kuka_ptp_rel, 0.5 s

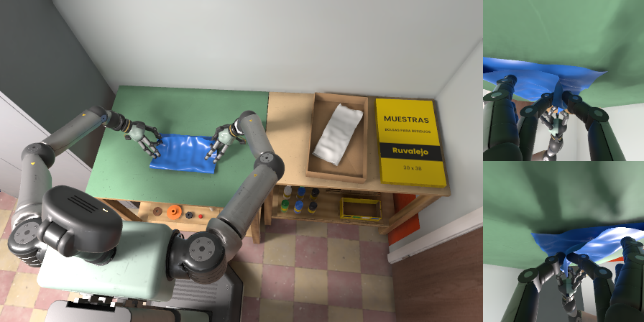R joints 77 31 -102 57 -44 40 -55, 646 -116 846, -3 70 -71, -100 -2 1, 0, tips 0 -5 145, 23 90 138, 0 12 146, -23 91 138. L joints 75 34 -99 59 -45 38 -54, 644 135 843, 1 -71 -71, 100 3 -2, 0, tips 0 6 146, 23 -79 145, 0 -9 149, -23 -87 141. Torso joints 757. Base. Camera -48 -402 2150, 42 10 -90, 10 -99 -6

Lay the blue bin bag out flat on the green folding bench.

R: PTP_REL {A1 0.24, A2 -2.91, A3 -1.01, A4 -4.80, A5 0.40, A6 2.29, A7 -0.65}
L: PTP_REL {A1 1.05, A2 -3.59, A3 -2.33, A4 -7.32, A5 -0.19, A6 3.95, A7 -1.76}
L: GRIP(0.5)
